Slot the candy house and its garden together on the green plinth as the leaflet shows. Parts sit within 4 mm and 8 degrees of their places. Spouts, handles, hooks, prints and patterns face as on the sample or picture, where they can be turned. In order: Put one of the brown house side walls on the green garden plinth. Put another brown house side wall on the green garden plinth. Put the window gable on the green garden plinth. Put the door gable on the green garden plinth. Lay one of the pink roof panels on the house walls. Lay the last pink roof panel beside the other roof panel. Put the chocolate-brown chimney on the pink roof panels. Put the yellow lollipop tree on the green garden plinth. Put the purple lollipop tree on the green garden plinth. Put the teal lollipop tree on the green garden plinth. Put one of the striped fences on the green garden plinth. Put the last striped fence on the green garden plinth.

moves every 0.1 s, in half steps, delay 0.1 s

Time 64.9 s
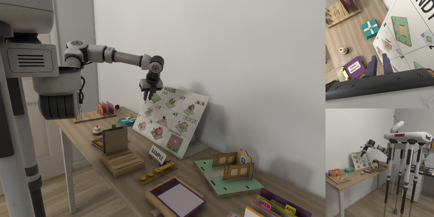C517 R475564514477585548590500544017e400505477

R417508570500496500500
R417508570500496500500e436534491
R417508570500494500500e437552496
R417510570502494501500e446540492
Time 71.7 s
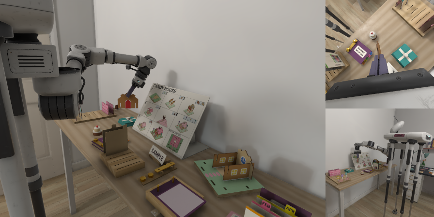C517 R454563518447584489479500598002e408508480

R576486422500470500500e548478497
R576488422498470499500e546486498
R578488422498470499500
R578488422500470500500
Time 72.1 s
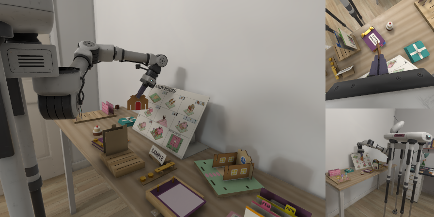C517 R471560502451584478458500591002e418504479

R578490422500472500500
R578490422500472500500
R580490423500470500500e545506500
R580492423500470500500
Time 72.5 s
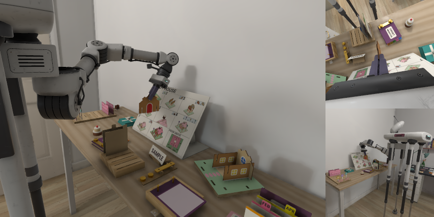C517 R489558485457584468440499580002e428504479

R580494423500470500500
R580494423501470498500
R580496423499468497500
R580498423498468499500
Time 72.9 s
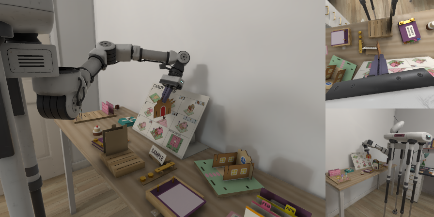C517 R507557468466585460423500564002e439504477

R580500423500468500500
R580500423500470500500e545518495
R580502423500468500500e545522495
R581506426500468500500e547516490
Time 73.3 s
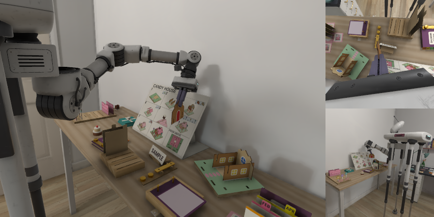C517 R524557452476585453411499545002e449506475

R581506426501468498500e546524492
R582508424501466498500e546522489
R581514426501464498500
R581518426500464500500
